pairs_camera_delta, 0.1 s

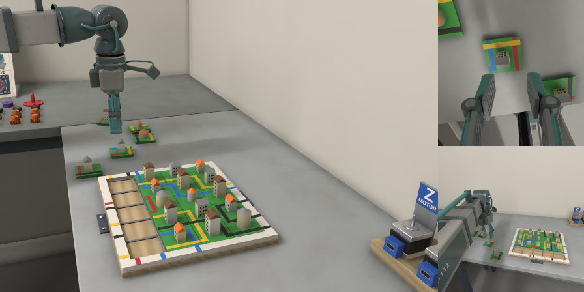R -239 -51 964, -2 93 38, 21 37 -90, 36. Base. Camera 404, 2 -93 -38

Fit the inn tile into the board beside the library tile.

position x=-6 y=+5 z=+11 rotation rx=+0.2 ry=-4.7 rz=-1.8 | base forward=+0 left=+0 turn_left=+0.0
